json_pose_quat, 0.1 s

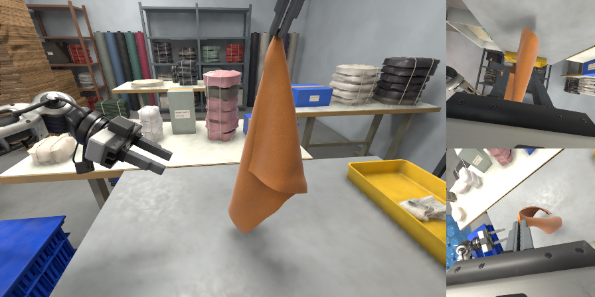R 443 -121 1217, 55 10 -83, -26 -92 -28, 3. L 481 84 978, -11 -86 -49, 99 -13 1, 41. Base. Head -6 29. Camera 131 -9 1193, 87 -9 -48, -10 -100 0
{"right": {"position": [0.443, -0.121, 1.217], "rotation": [0.101, -0.942, 0.167, -0.274], "gripper": 0.003}, "left": {"position": [0.481, 0.084, 0.978], "rotation": [0.333, 0.651, 0.568, -0.377], "gripper": 0.041}, "base": [0.000, 0.000, 0.000], "head": [-0.098, 0.498]}

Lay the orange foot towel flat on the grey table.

{"right": {"position": [0.442, -0.121, 1.217], "rotation": [0.083, -0.952, 0.109, -0.275], "gripper": 0.000}, "left": {"position": [0.483, 0.080, 0.982], "rotation": [0.345, 0.641, 0.567, -0.384]}}
